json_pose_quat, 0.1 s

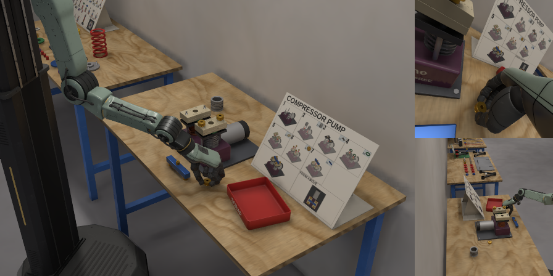R 577 27 27, 0 0 -100, 92 40 0, 18, tips 19 37 148, 31 76 150, 7 72 149, -14 52 67. Base. Camera 1029 -1315 1103, -27 80 -54, 95 31 -1
{"arm": {"position": [0.577, 0.027, 0.027], "rotation": [0.002, -0.548, -0.836, -0.001], "gripper": 0.018, "thumb": [0.019, 0.037, 0.148], "index": [0.031, 0.076, 0.150], "middle": [0.007, 0.072, 0.149], "ring": [-0.014, 0.052, 0.067]}, "base": [0.000, 0.000, 0.000]}

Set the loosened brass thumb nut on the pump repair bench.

{"arm": {"position": [0.577, 0.028, 0.022], "rotation": [-0.001, -0.548, -0.836, -0.002], "gripper": 0.005, "thumb": [0.019, 0.036, 0.148], "index": [0.031, 0.077, 0.150], "middle": [0.007, 0.073, 0.149]}}
